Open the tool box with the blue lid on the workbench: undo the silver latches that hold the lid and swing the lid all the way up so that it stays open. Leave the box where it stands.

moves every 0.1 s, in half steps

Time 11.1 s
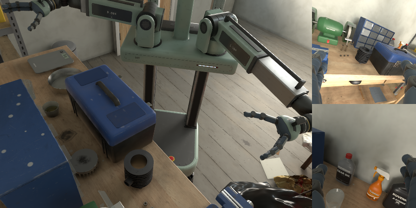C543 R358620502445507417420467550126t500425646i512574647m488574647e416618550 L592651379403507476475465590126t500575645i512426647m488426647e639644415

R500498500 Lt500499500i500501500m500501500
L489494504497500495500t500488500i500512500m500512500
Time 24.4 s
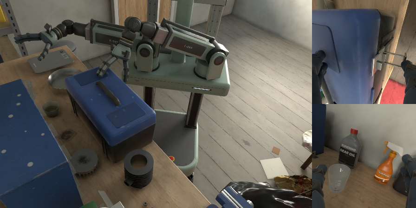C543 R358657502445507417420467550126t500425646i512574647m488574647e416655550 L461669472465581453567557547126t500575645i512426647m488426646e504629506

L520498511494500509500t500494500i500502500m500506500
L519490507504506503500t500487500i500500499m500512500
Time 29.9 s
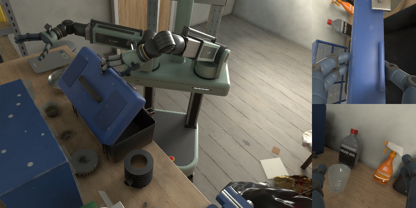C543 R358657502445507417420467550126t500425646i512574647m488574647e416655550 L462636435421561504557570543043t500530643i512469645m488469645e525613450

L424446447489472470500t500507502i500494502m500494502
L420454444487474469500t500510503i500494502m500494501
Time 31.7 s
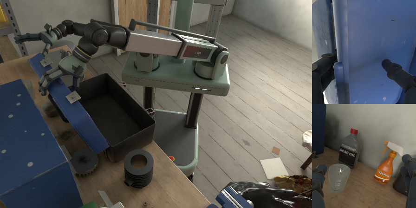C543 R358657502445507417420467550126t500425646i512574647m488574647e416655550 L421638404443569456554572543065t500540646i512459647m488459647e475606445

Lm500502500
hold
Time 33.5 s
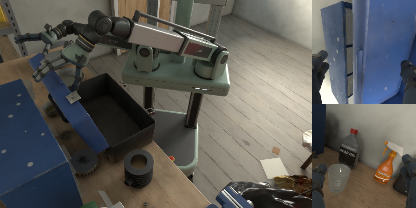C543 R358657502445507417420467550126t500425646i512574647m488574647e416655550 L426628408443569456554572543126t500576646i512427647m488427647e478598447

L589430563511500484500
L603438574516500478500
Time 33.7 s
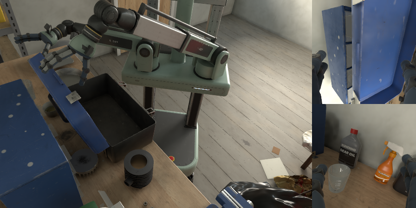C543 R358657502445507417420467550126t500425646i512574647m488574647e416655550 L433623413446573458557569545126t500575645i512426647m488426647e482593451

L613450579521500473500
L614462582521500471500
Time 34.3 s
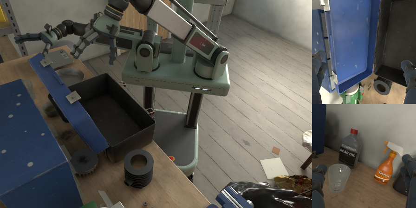C543 R358657502445507417420467550126t500425646i512574647m488574647e416655550 L454616429459585468567552553126t500575645i512426647m488426646e494580460

hold
hold
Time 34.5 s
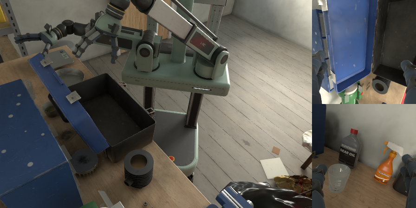C543 R358657502445507417420467550126t500425646i512574647m488574647e416655550 L455616430459586469568551553126t500575645i512426647m488426646e495579461

hold
L502500498
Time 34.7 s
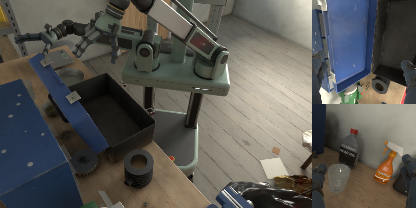C543 R358657502445507417420467550126t500425646i512574647m488574647e416655550 L455616430460586469568551553126t500575645i512426647m488426646e495579461

hold
hold
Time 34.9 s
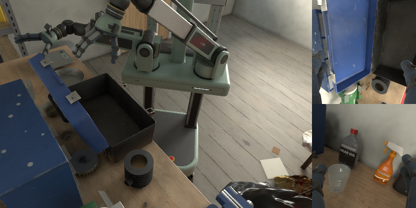C543 R358657502445507417420467550126t500425646i512574647m488574647e416655550 L455616430460586469568551553126t500575645i512426647m488426646e495579461

hold
L503500496
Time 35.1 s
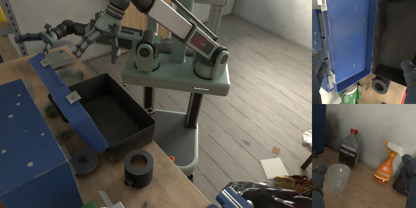C543 R358657502445507417420467550126t500425646i512574647m488574647e416655550 L455616430460586469568551553126t500575645i512426647m488426646e495579461

hold
L502500498
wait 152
done
